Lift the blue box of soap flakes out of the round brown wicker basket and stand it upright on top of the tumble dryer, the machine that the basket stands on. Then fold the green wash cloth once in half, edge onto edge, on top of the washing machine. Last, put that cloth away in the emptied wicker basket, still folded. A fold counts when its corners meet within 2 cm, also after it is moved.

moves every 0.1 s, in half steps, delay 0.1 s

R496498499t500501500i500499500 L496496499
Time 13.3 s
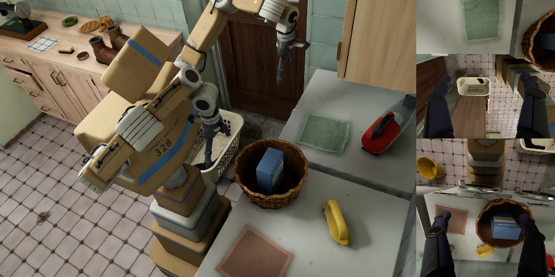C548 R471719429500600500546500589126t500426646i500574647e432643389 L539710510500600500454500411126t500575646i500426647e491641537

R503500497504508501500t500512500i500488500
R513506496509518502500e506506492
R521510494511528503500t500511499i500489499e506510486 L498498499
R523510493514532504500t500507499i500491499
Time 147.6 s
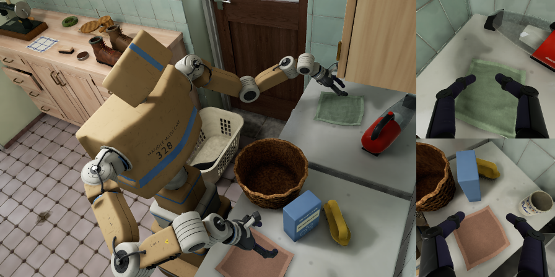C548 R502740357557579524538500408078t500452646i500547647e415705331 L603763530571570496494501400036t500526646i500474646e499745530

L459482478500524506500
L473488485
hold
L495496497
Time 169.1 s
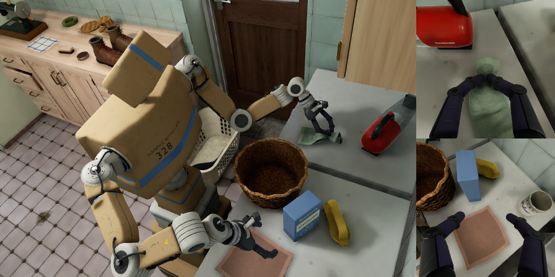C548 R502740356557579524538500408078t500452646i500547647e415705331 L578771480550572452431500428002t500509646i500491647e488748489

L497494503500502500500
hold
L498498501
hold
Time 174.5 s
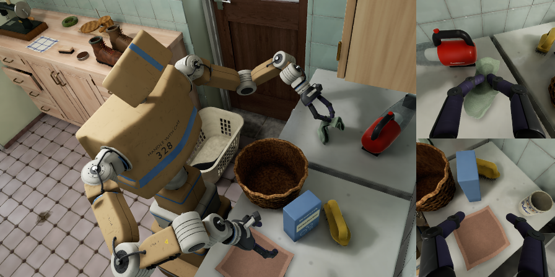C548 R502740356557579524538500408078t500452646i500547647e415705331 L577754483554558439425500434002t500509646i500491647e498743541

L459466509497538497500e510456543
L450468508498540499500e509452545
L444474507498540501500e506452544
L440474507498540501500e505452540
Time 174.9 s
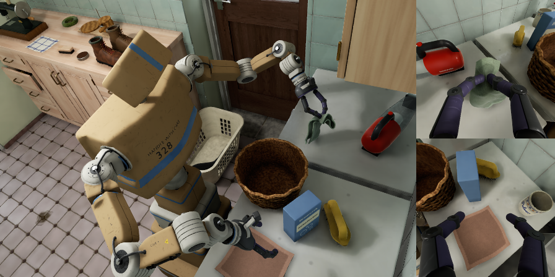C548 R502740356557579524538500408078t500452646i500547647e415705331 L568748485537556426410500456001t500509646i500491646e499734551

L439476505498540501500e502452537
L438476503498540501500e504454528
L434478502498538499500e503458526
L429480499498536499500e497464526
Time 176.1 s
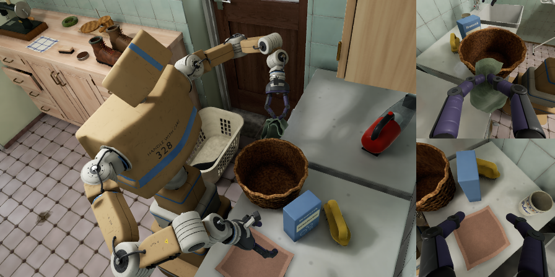C548 R502740357557579524538500408078t500452646i500547647e415705332 L525742478488555418401500515001t500510646i500492646e493714571

L482510422506502498500e541520445
L486510421506500498500e541522439
L484512421506500498500e538522435
L485520425506500500500e535514438
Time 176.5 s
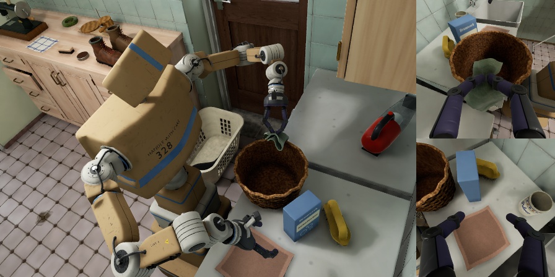C548 R502741356557579524538500408078t500452646i500547647e415705332 L522745462487559420401500517001t500510646i500492646e500719561

L488528429508500498500e532510437
L488540435510500497500
L488546437512498497500
L488548441512498497500
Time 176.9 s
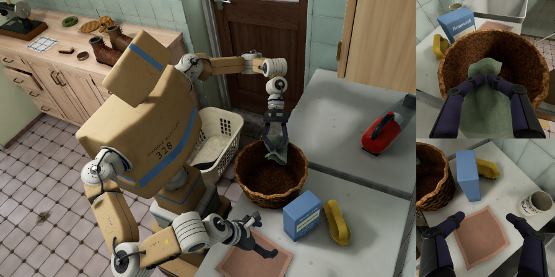C548 R502741356557579524538500408078t500452646i500547647e415705332 L520752447487564424401500517001t500510646i500492646e507723548

L490550441512500497500
L488550443512500497500
L489548445510500497500
L489542453508498498500
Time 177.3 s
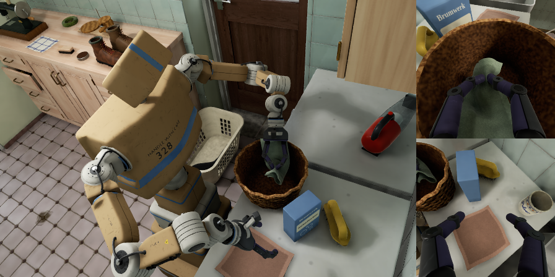C548 R502741356557579524538500408078t500452646i500547647e415705332 L518763435488570430401500517001t500510646i500492646e510727534

L491536461506498498500
L494528471504500499500
L495518481
L496508493
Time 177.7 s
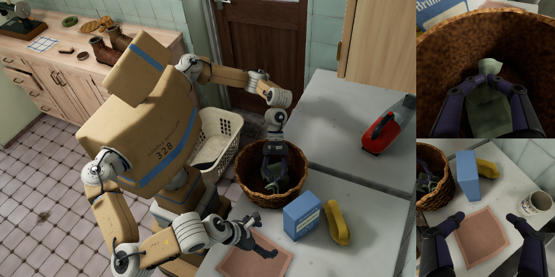C548 R502740356557579524538500408078t500452646i500547647e415705331 L517771427488573433401500517001t500510646i500492646e510730525

L498500499
hold
hold
hold
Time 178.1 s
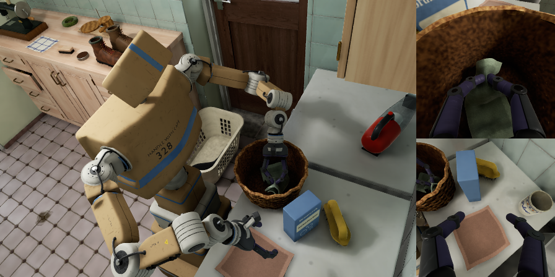C548 R502740356557579524538500408078t500452646i500547647e415705331 L517772426488573433401500517001t500510646i500492646e509731523

hold
L499498502
L501498502
hold
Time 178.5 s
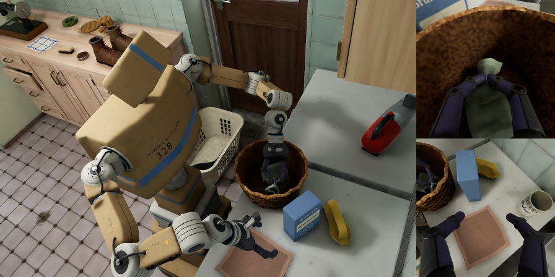C548 R502741356557579524538500408078t500452646i500547647e415705331 L517772426489573433401500517001t500510646i500492646e509731523

hold
hold
L492506500
L487516499
L485522498
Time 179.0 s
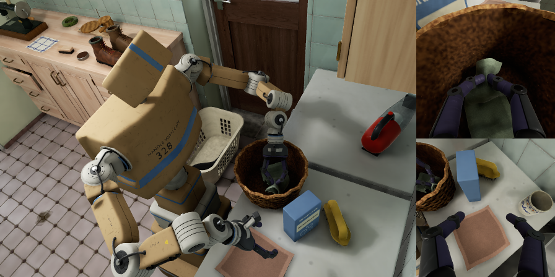C548 R502740356557579524538500408078t500452646i500547647e415705331 L516773426488573433401500517001t500510646i500492646e509731523

L486524496
L486526496
L489526497
L491522498
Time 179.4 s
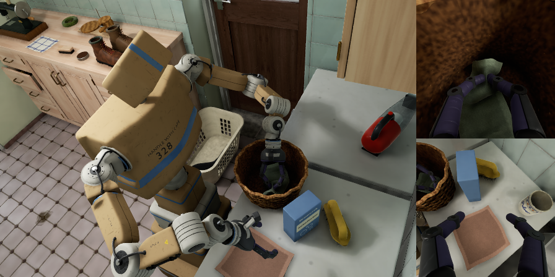C548 R502741356557579524538500408078t500452646i500547647e415705331 L514779425488573433401500517001t500510646i500492646e507734523

L491518498
L494508500
L496502501
hold
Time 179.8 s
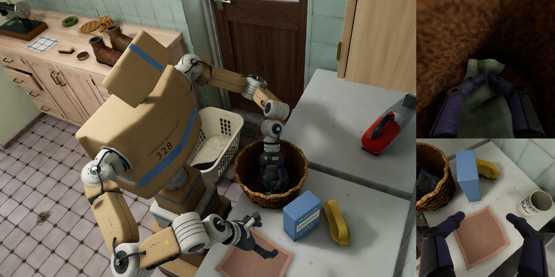C548 R502740356557579524538500408078t500452646i500547647e415705331 L513782424489573433401500517001t500510646i500492646e506737523

hold
Lt500479488
Lt500486492i500521488
Lt500500498i500503497
Lt500510500i500489501
Lt500511500i500486501
Lt500511500i500485501
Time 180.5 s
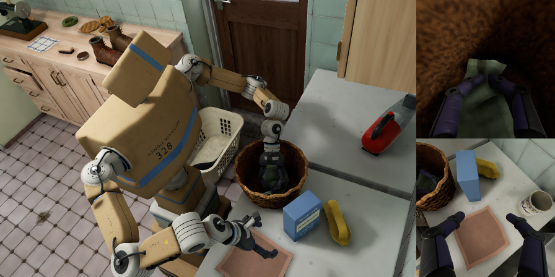C548 R502741356557579524538500408078t500452646i500547647e415705331 L513782424489573433401500517010t500515646i500488646e506737523

Lt500505500i500493500
Lt500501500i500498500
Li500502500
Lt500493498i500511497
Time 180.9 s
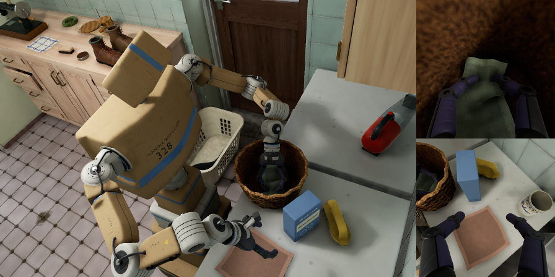C548 R502741356557579524538500408078t500452646i500547647e415705331 L513782424489573433401500517027t500522646i500478646e506737523

Lt500487496i500519493
Lt500486495i500520492
L499496502t500493498i500510497
L499486504t500499501i500501502
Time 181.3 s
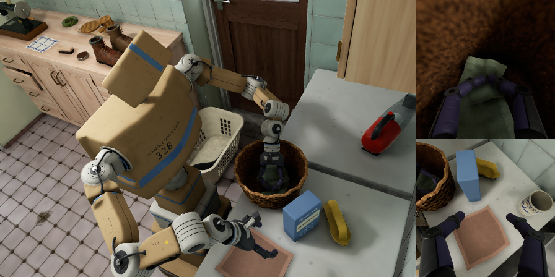C548 R502741356557579524538500408078t500452646i500547647e415705331 L513782424488573433401500517001t500511642i500494641e506737523

L500472506t500501501i500498502
L498462509502500499500t500501501i500497502
L499456511t500501501i500497502
L497454511504500499500i500497502
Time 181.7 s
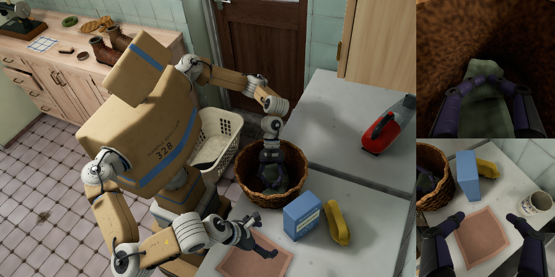C548 R502740356557579524538500408078t500452646i500547647e415705331 L513777426489573433401500517004t500512644i500492644e507735523

L496454514506500498500t500508502i500488503
L496456514506500498500i500489502e520460498
L495464512506500500500t500507501e519456503
L496478509e512472499
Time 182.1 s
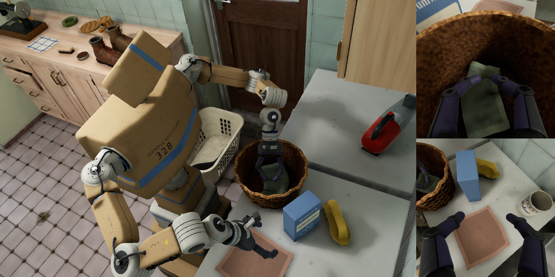C548 R502741356557579524538500408078t500452646i500547647e415705331 L512768428490576436401501516020t500519646i500482646e510729524

Le505490496
hold
hold
L493506491506506498500
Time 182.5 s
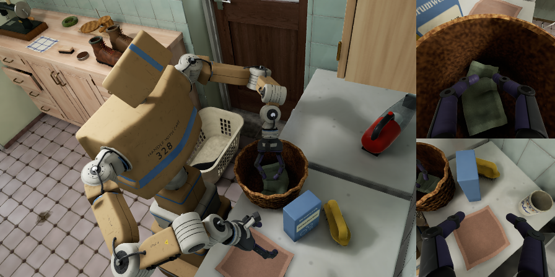C548 R502741356557579524538500408078t500452646i500547647e415705331 L512767429489577437401500517025t500521646i500480647e512725524

L491514482513512496500e510476454
L490520474519516495500e513462436
L490524474521518494500e510458431
L489530476519516495500e504464434
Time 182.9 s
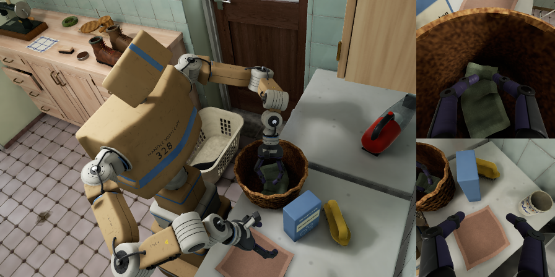C548 R502741356557579524538500408078t500452646i500547647e415705332 L511771425486583446403500525025t500521646i500480647e514721516

L491532484515512496500
L495536491509508495500
L497536497503504497500
L498532499
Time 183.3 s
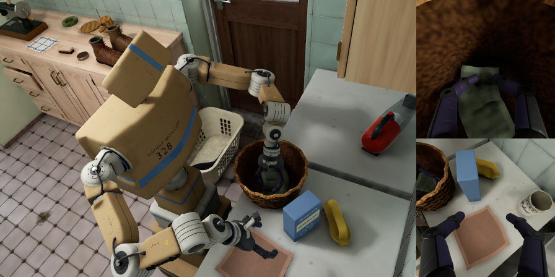C548 R502741356557579524538500408078t500452646i500547647e415705331 L510779421484588455406500533025t500521646i500480647e514717506

L499528502502500499500
L499520502
L499512502
L499506502
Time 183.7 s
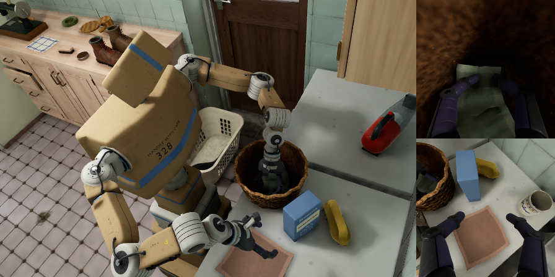C548 R502741356557579524538500408078t500452646i500547647e415705331 L510784421484589456406500533025t500521646i500480647e512720505

hold
hold
hold
L496498501500496500500i500499500
L496498499500492500500
